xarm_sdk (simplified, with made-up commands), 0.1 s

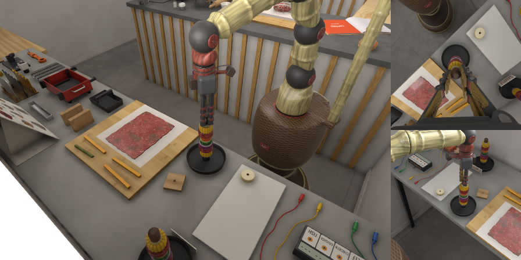R 620 4 230, 0 1 -100, 44 90 1, 24. Base. Camera 1024 493 759, -43 -59 -68, -78 62 -4
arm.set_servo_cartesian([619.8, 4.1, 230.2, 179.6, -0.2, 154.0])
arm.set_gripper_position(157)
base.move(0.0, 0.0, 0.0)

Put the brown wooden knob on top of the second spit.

arm.set_servo_cartesian([619.6, 3.8, 229.6, 179.7, -0.2, 124.0])
arm.set_gripper_position(0)
base.move(-0.1, 0.0, 0.0)
